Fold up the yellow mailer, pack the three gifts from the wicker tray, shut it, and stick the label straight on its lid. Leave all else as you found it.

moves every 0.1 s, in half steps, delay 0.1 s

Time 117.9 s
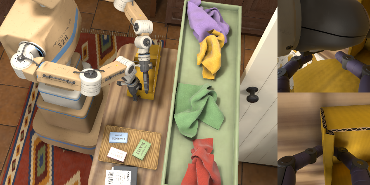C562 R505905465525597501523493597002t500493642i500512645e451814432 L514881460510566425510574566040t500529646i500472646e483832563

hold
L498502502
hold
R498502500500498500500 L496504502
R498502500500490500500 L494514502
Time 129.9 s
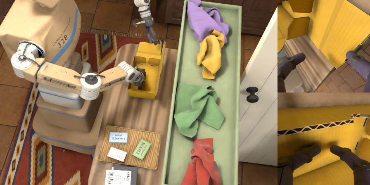C562 R510907490528588539514456589016t500487643i500519646e450825432 L524898547527570433476572565072t500548646i500459646e467840632

Rt500473507 L494472468498506502500t500485500
Rt500473507 L493472462500508502500t500485499
L491474454498510502500
Rt500473506 L489478448494510502500t500486499
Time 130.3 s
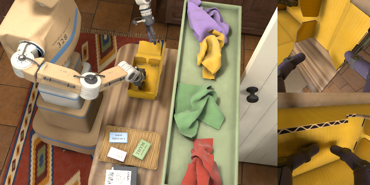C562 R510906490528588539514456589019t500484644i500519646e450824432 L523891543522572435479569569066t500542646i500459646e472837628

L489488446494510502500t500491500
L493498448496510500500t500498501
L491502452498510500500t500503501
L489506458496510498500t500506501
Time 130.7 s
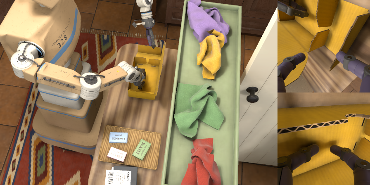C562 R511906490528588539514456589018t500484644i500519646e450824432 L521888532516571432483570569055t500531645i500459646e476838621

L492512478484510496500t500507501
L494516500476510496500t500507501
L498520524480512496500t500506500
Rt500473506 L503528534488516498500t500505500
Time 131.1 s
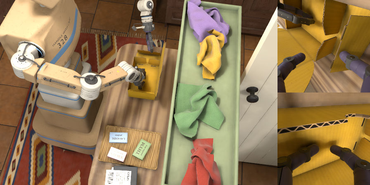C562 R510906490528588539514456589019t500484644i500519646e450824432 L519890530512563423490578562062t500538646i500459646e473841623

L502540528492518498500t500504500
L500546516494520498500
Rt500472505 L496520504490520500500
L496480492486520500500
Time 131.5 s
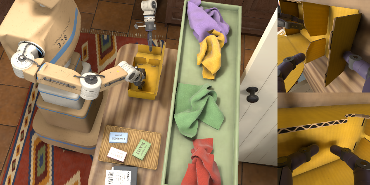C562 R511906490528588539514456589019t500484644i500519646e450824432 L519898535501558419499581558067t500543646i500459646e474842621

L494454476490514500500
L491444458t500498500
Rt500473506 L489446444t500497500
L487454434t500496500
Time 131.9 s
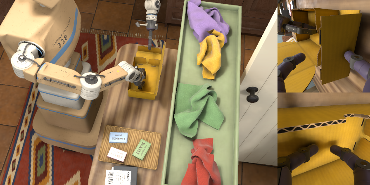C562 R511906491528588539514456589020t500482644i500519646e450824432 L518888530495553416504585553070t500546646i500459646e477839618

Rt500474506 L487470428t500495500
L487482428
L491492454e510498480
L496498482
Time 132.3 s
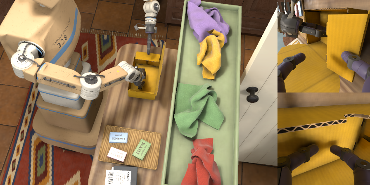C562 R511906490528588539514456589019t500483644i500519646e450824432 L516881516494553416504585553063t500539646i500459646e480839612

Lt500502501
Lt500503501
L498502498t500499501i500501501
L504496522t500495500i500505500
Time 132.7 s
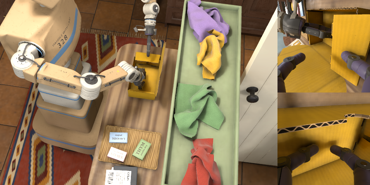C562 R511906490528588539514456589019t500483644i500519646e450824432 L516881515494553416504585553063t500539646i500459646e480839612

L515486560i500509500
L517486584t500495500i500505500
L515494592t500496500i500505500
L511510594498498498500t500496499i500505499
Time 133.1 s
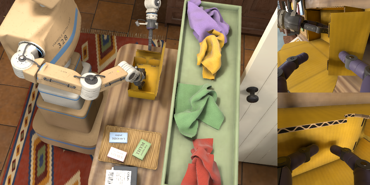C562 R511906490528588539514456589019t500483644i500519646e450824432 L519879529495553416504585553051t500534646i500466646e477835621

L501530586498494494500t500488497i500518496
L491554570500490488500t500480494i500529491
L483574552500488484500t500502501i500498501
L482560528498490488500
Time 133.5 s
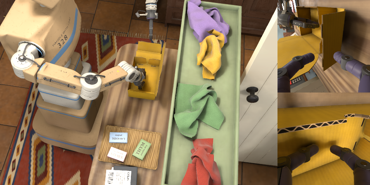C562 R511906490528588539514456589019t500483644i500519646e450824432 L519887547503553415506585553015t500518642i500486642e467838633

R494526498500500502500 L490530512i500483505
Rt500474506 L496508500500498498500
L498502498
hold
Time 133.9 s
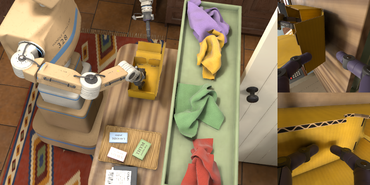C562 R511906490528588539514456589019t500483644i500519646e450824432 L518893549508552415508585552044t500530646i500470647e465840635

L496508480
L493518452
L491524434
L489526432
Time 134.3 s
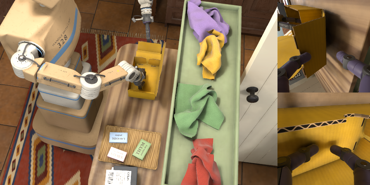C562 R511906490528588539514456589019t500483644i500519646e450824432 L517895543508552415508585552044t500531646i500470647e466843630

L489518436500498500500
L491504444
L491490448
L493482454
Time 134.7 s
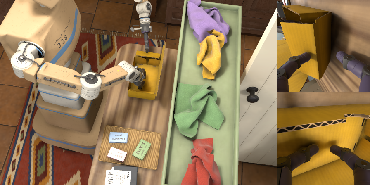C562 R511906490528588539514456589019t500483644i500519646e451824432 L515897530508551415507585552046t500531646i500468647e469847624

L493480456504500498500e518492482
L491480454508500498500i500501500
L491486454516500498500
L491496458524500498500
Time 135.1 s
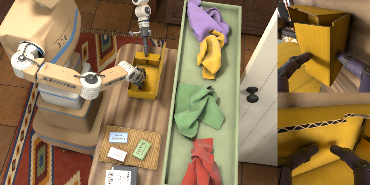C562 R511906490528588539514456589019t500483644i500519646e450824432 L514893520509555417508583555047t500532646i500469647e473846619

L494504468532500496500i500502500
L496506480536500493500i500501500
L496508484536500495500i500501500
L496512486536500495500
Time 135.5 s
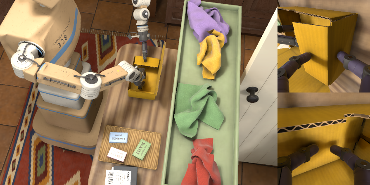C562 R511906490528588539514457589019t500483644i500519646e451824432 L513893515512572432511567573046t500532646i500470647e480841609

L496514486538500495500
L496518488540500495500t500498500
L496520490538500495500
L496522492536500495500e519464420
